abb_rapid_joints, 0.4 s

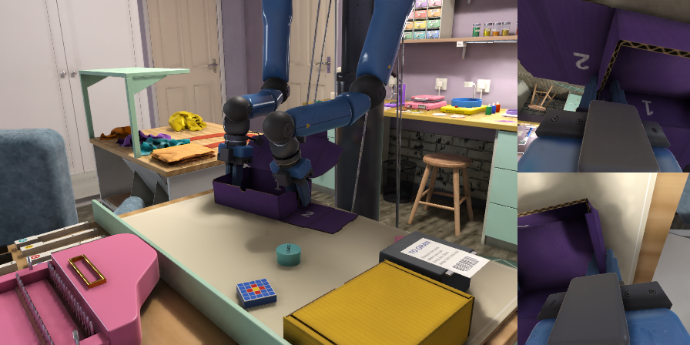R joints -19 1 93 -3 -86 17, 476 -97 38, 15 0 -99, 3 -100 0, 12. L joints -13 15 73 5 -110 14, 445 118 39, -40 0 -92, 1 -100 0, 26. Torso joints 733. Base. Camera 1289 714 423, -72 -63 -29, -65 76 -3
T_ROB_R: MoveAbsJ [-18.8,1.4,93.2,-3.0,-85.7,16.8], vmax, fine, tool0;
T_ROB_R: g_MoveTo 12.2;
T_ROB_L: MoveAbsJ [-12.5,15.2,73.2,5.2,-110.1,14.0], vmax, fine, tool0;
T_ROB_L: g_MoveTo 26.2;
Set_torso [733.4];
Set_base [0.0,0.0,0.0];

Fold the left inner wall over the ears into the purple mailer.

T_ROB_R: MoveAbsJ [-18.3,1.7,91.4,-2.5,-84.5,16.7], vmax, fine, tool0;
T_ROB_R: g_MoveTo 7.1;
T_ROB_L: MoveAbsJ [-13.2,10.8,93.6,4.1,-112.7,16.5], vmax, fine, tool0;
Set_base [0.1,0.0,0.0];
